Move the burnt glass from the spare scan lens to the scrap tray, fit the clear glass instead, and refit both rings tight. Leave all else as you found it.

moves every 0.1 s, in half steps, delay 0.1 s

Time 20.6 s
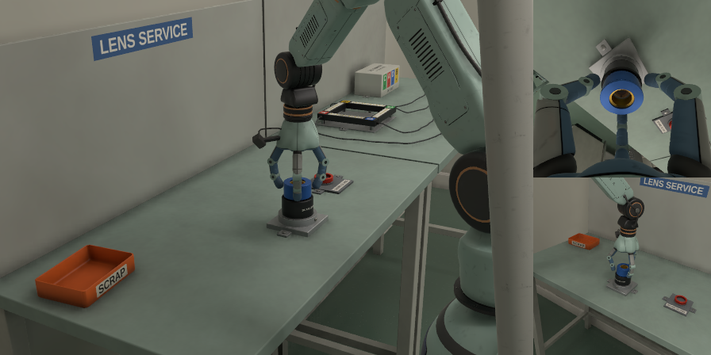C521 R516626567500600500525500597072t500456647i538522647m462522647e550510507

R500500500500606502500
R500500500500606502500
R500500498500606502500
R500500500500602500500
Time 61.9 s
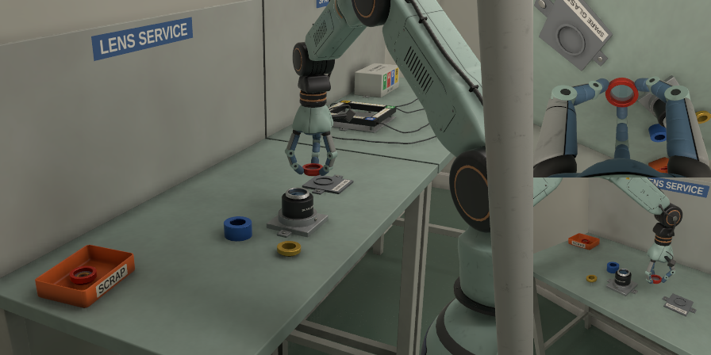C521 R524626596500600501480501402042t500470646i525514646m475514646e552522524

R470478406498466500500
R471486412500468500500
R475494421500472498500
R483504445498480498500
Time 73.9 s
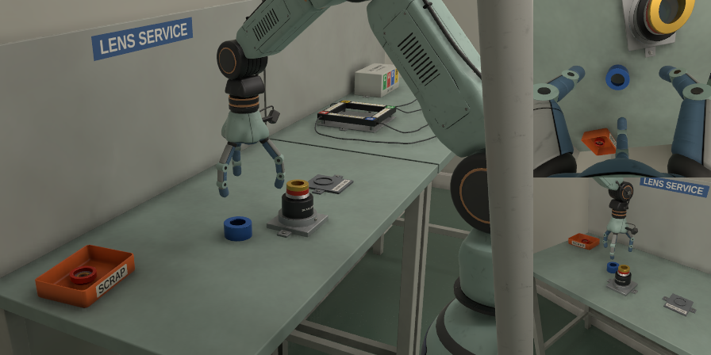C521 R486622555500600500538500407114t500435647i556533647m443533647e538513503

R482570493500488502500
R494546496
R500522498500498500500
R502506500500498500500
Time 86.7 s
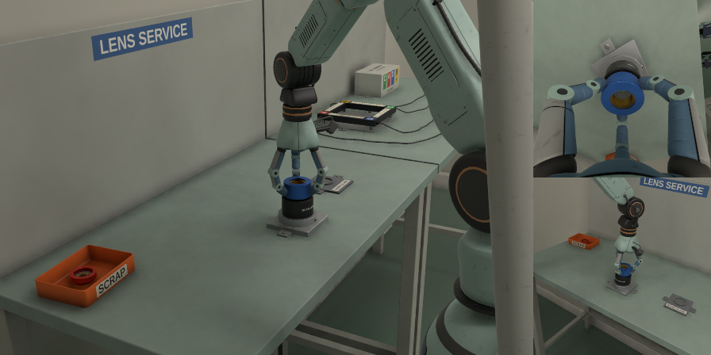C521 R515626567500600500489500401051t500467646i530517646m471517646e550510507

R500500500500602502500i466482482m533481482
R500500500500606500500t500525490i467482483m532481483
R500500500500604500500i467483483
R498500500500604502500
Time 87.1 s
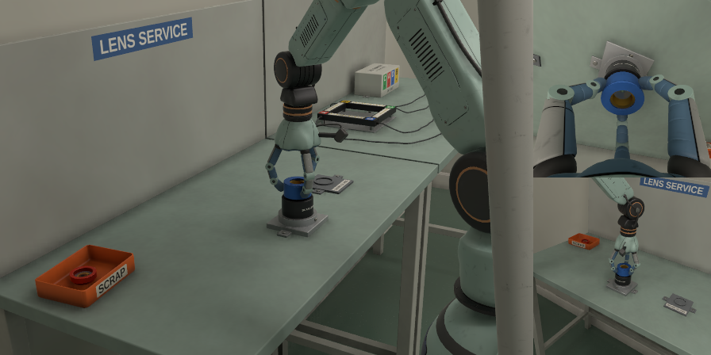C521 R516626567500600500423500436051t500467646i530516646m471517646e550510507

R498500500500604502500m532482483
R498500500500602502500
R498500500500606502500
R498500500500606502500
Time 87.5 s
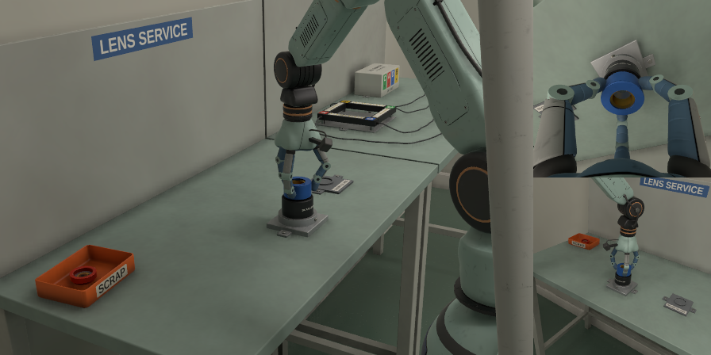C521 R516626567500600500400500510051t500467646i530516646m471517646e550510507

R498500500500602502500
R498500500500604502500
R498500500500604502500
R498500500500604502500
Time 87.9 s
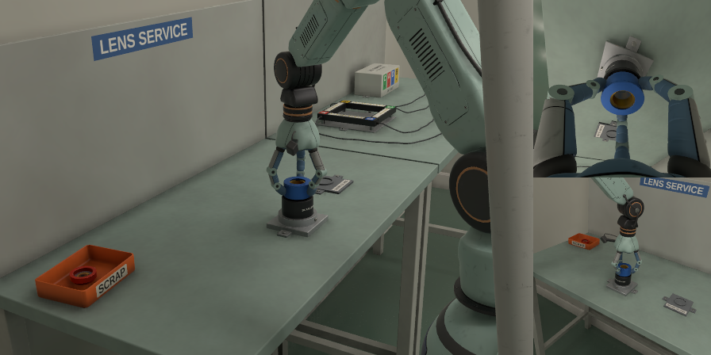C521 R516626566500600500436500577051t500467646i530517646m471517646e550510507

R498500502500604502500
R498500502500604502500
R498500502500604502500
R498500502500604500500
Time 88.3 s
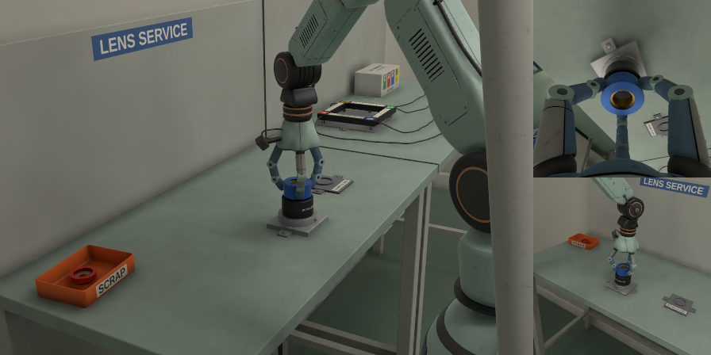C521 R516626566500600500510500600051t500467646i530517646m471517646e550510507

R498500502500604500500
R500500502500604502500
R500500502500606502500
R500500502500604500500
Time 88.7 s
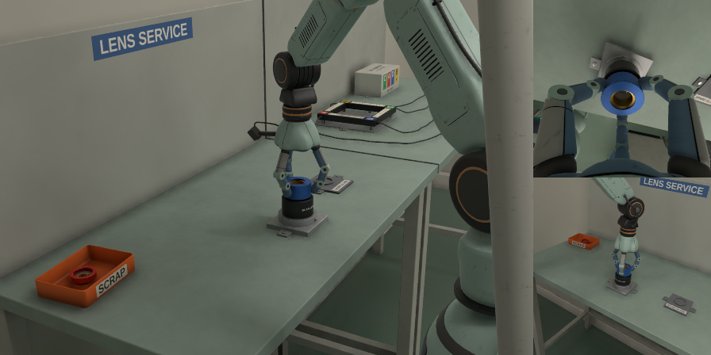C521 R515626566500600499578500563051t500467646i530517646m471517646e550510507

R500500502500602500500
R500500502502600500500
R500500502502586500500
R500500500500564502500
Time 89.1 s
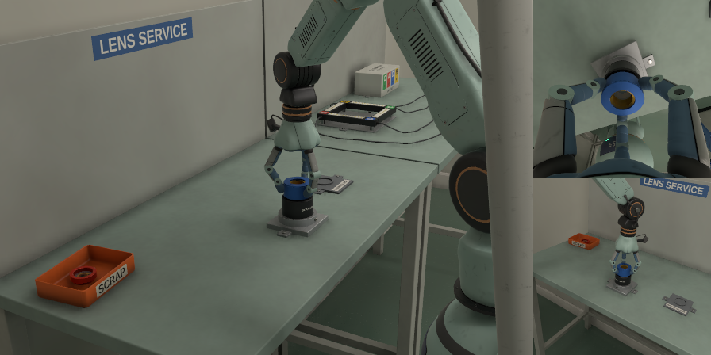C521 R515626567500600500600500492051t500467646i530517646m470517646e549510507

R500500500500534502500
Rt500524491i467484484m532482484
hold
hold
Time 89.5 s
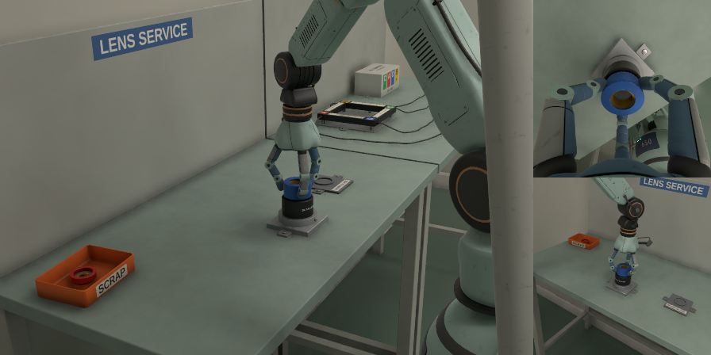C521 R515626567500600500596500471051t500467646i530517646m471517646e550510507

R500500500500498500500t500512496i482491494m517491494
Rt500500499i500499500m501500500
R500500500500498500500t500498500i502501500m499501500
R500500500500494500500t500496500i503502500m497502500
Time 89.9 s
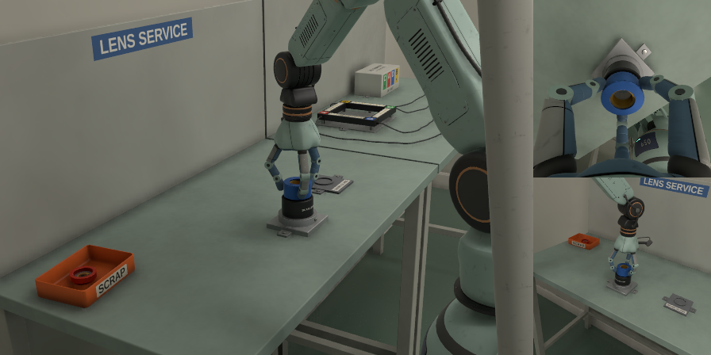C521 R515626567500600500596500472055t500465646i532518646m469518646e550510507

R500500500500476500500t500492500i506504500m494504500
R500500500502452500500t500492500i506504500m493504500
R500500500502426500500i504503500m495503500
R500500500500404498500t500498501
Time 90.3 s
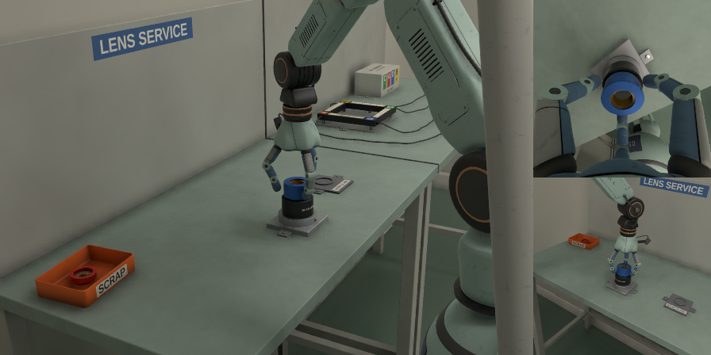C521 R515626567500600500600500506070t500457646i537522646m463522646e550510507

R500500500500396498500
R500500500500396500500
R500500500500398500500
R500500500500398500500m500500501
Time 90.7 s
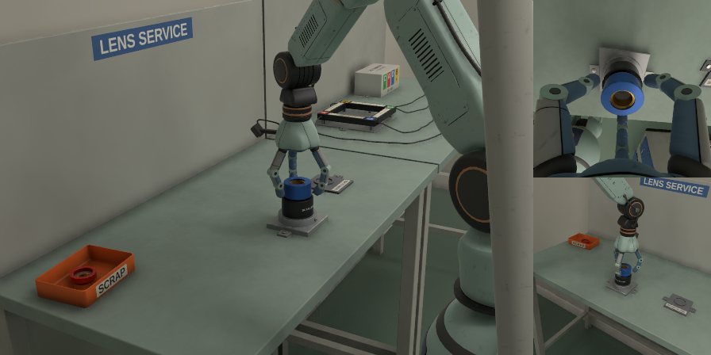C521 R515626567500600500566500575071t500456647i537522646m462522646e550510507

R500500500500396498500
R500500502500396498500
R500500500500396500500
R500500500500396500500
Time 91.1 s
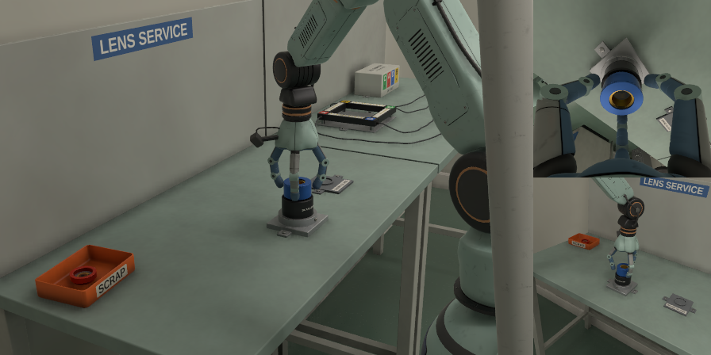C521 R515626567500600500493500600071t500456647i537522646m462522647e550510507

R500500500502398500500
R500500500500398500500
R500500500500398498500
R500500500502396498500
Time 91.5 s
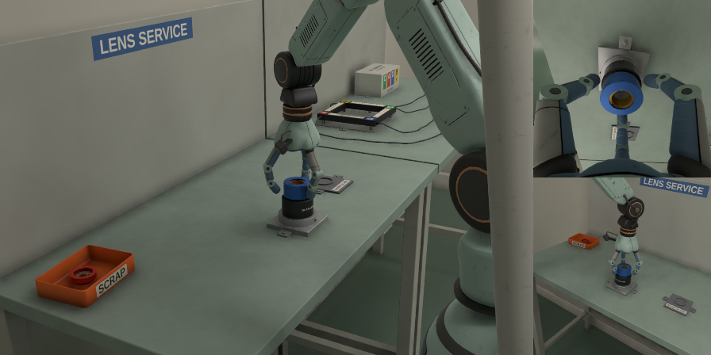C521 R515626567500600500424500566071t500456647i537522646m462522647e550510507

R500500500500398500500
R500500500500398500500
R500502500500396498500
R500500500502396498500
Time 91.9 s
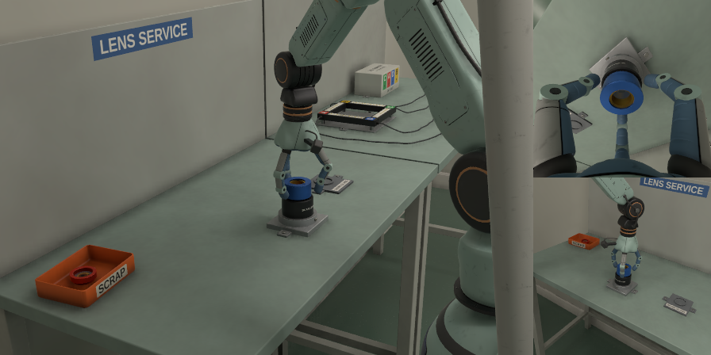C521 R515626567500600500400500494071t500456647i537522646m462522647e550510507

R500500500500394500500
R500500500500398500500
R500500500502398498500
R500500500502398498500
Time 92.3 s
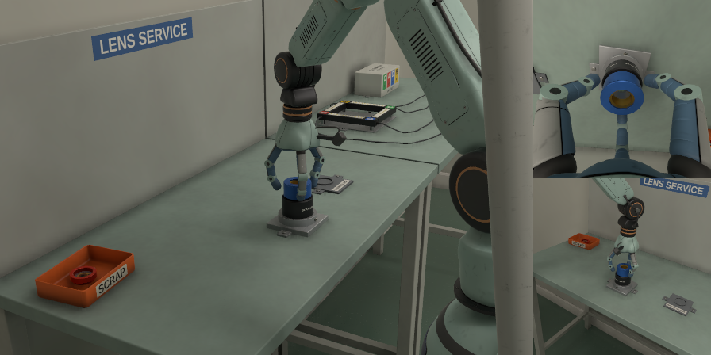C521 R515626567500600500428500431071t500456647i537522646m462522647e550510507

R500500500500398500500
R500500500500400500500
R500500500500414500500
R500500500500436498500
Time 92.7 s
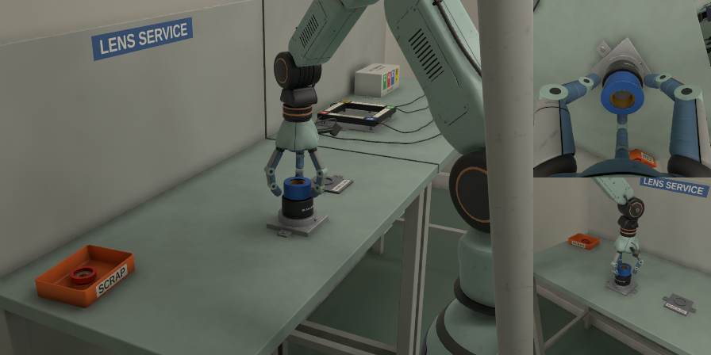C521 R515626567500600500501500400071t500456647i537522646m462522647e550510507

R500500500500466500500
R500500500500488500500
hold
hold
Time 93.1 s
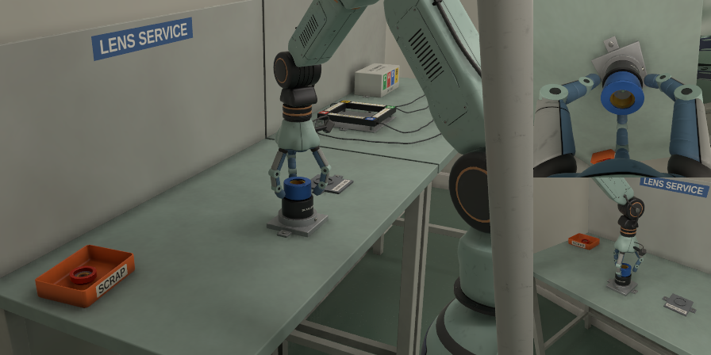C521 R515626567500600500517500401071t500456647i537522646m462522647e550510507

R500500500500502500500t500506500i495497501m505497500
Rt500503500i499499500m502499499
R500500500500502500500t500510498i488493498m513492497
Rt500505500i496497500m504497500
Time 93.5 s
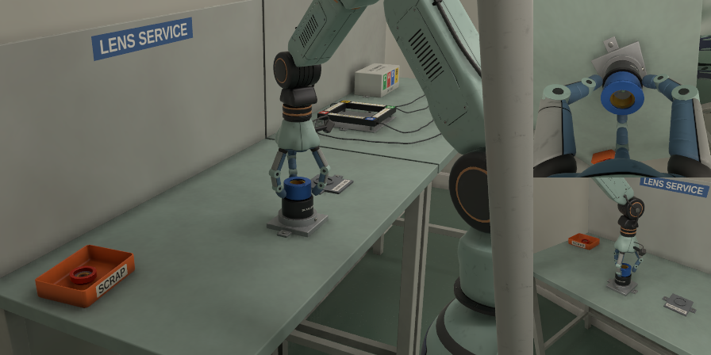C521 R515626567500600500516500401061t500461646i533520646m467519646e550510507

Rt500504500i497498500m503498500
R500500500500504500500t500504500i494496499m506497499
R500500500500524500500t500517494i477487491m523487491
R500500500500550500500t500529488i464479480m536479480
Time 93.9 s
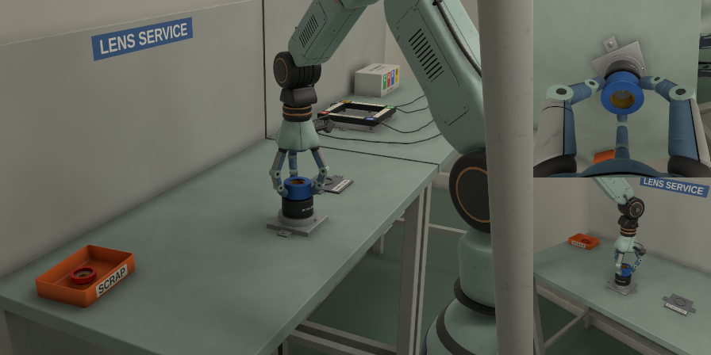C521 R515626567500600500508500400053t500466646i530517646m470518646e550510507

R500500500500576502500t500532485i461478476m538477476
R500500500500594502500t500529487i462480478m536479478
R500500500500600500500t500528488i464482480m534480480
R500500500500604500500t500527489i465482481m534481481
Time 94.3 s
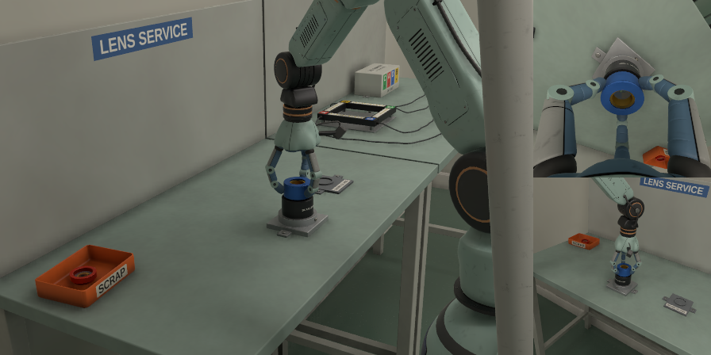C521 R515626567500600500445500417051t500467646i530517646m471517646e550510507

R500500500500602502500t500526489m533481481
R500500500500604502500i466482482m533481482
R500500500498606500500
R498500500498604500500
